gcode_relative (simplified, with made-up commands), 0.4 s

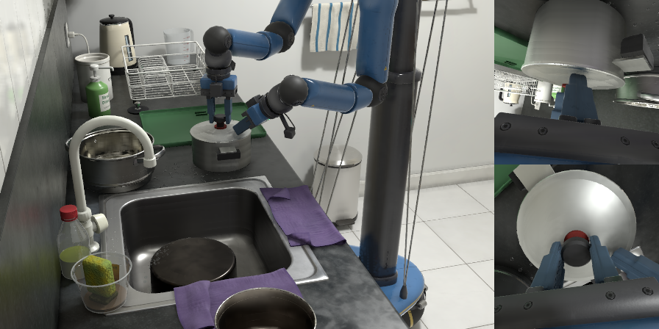R 505 168 1031, -1 0 -100, -92 39 0, 36. L 462 221 1015, 50 -59 -64, 76 65 1, 0. Base. Camera 806 1721 1630, -21 -88 -43, -97 24 -1

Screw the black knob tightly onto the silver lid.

T1 G91 G1 X0.2 Y0.9 Z-0.1 A0.0 B-0.1 C-17.2 S26.5
T2 G91 G1 X0.0 Y0.0 Z0.0 A0.0 B0.0 C0.0 S0.2
